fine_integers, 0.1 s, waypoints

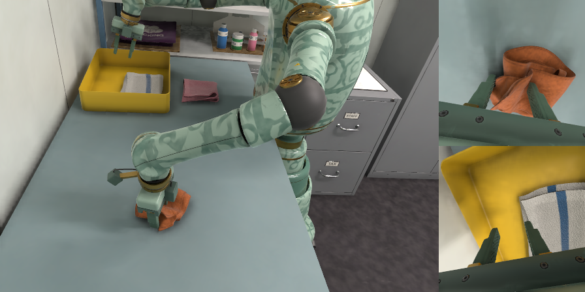R 664 -151 921, 24 7 -97, -95 -17 -25, 44. L 376 522 818, -2 -17 -99, -11 -98 17, 56. Base. Camera 258 1052 1431, -1 -80 -60, -99 -7 11
66356,-15097,92081,-22498,18688,-2032,4416,37613,52223,81836,29680,-1637,-204,5609,0,0,0

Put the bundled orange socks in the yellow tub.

66413,-15162,91968,-22500,18689,-2027,4416,37498,51695,81582,29486,-1624,-254,4647,43,-57,0
